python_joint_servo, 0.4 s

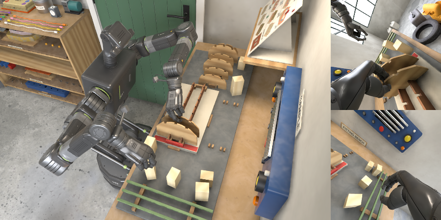R joints 146 78 -92 99 -88 93 -160, 455 -441 240, 3 0 -100, 100 0 3, 16, tips 15 32 124, 24 62 125, 7 62 125, -10 40 66, -21 39 60. L joints 124 14 -90 100 91 -48 -4, 472 -140 144, 41 -9 -91, 1 100 -9, 4, tips 15 -35 124, 24 -54 126, 6 -55 126, -10 -43 55, -22 -42 50. Torso joints 160. Base. Camera 755 -819 1071, -30 58 -76, 92 37 -8
right.servo_j([2.543, 1.368, -1.598, 1.725, -1.543, 1.630, -2.787])
right.gripper.move(0.016)
right.move_thumb(0.015, 0.032, 0.124)
right.move_index(0.024, 0.062, 0.125)
right.move_middle(0.007, 0.062, 0.125)
right.move_ring(-0.010, 0.040, 0.066)
right.move_little(-0.021, 0.039, 0.060)
left.servo_j([2.162, 0.248, -1.566, 1.739, 1.584, -0.839, -0.068])
left.gripper.move(0.004)
left.move_thumb(0.015, -0.035, 0.124)
left.move_index(0.024, -0.054, 0.126)
left.move_middle(0.006, -0.055, 0.126)
left.move_ring(-0.010, -0.043, 0.055)
left.move_little(-0.022, -0.042, 0.050)
torso.move(0.160)
base.move(0.000, 0.000, 0.000)

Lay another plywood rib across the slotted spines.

right.gripper.move(0.015)
right.move_ring(-0.010, 0.041, 0.065)
right.move_little(-0.021, 0.039, 0.059)
left.servo_j([2.181, 0.253, -1.533, 1.717, 1.630, -0.873, -0.101])
left.gripper.move(0.016)
left.move_thumb(0.015, -0.031, 0.124)
left.move_index(0.024, -0.062, 0.125)
left.move_middle(0.006, -0.062, 0.125)
left.move_ring(-0.010, -0.042, 0.059)
left.move_little(-0.022, -0.041, 0.053)
